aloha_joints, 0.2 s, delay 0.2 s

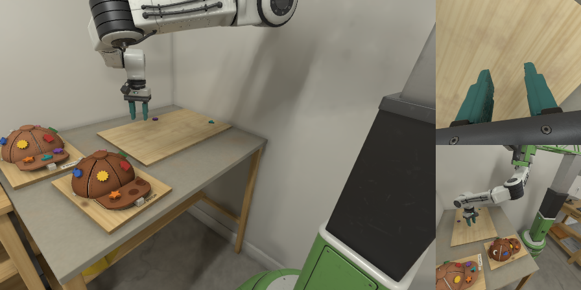R joints -75 80 111 89 -80 -69 17, 740 226 957, 0 1 -100, 56 83 1, 39. Torso joints 580. Base. Camera -128 496 1304, 69 -56 -47, -59 -80 8
[-1.312, 1.404, 1.940, 1.553, -1.392, -1.205, 0.292, 0.41, 0.580, 0.000, 0.000, 0.000]

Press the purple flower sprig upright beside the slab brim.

[-1.049, 1.348, 1.900, 1.342, -1.407, -1.200, 0.316, 0.41, 0.581, 0.000, 0.000, 0.000]
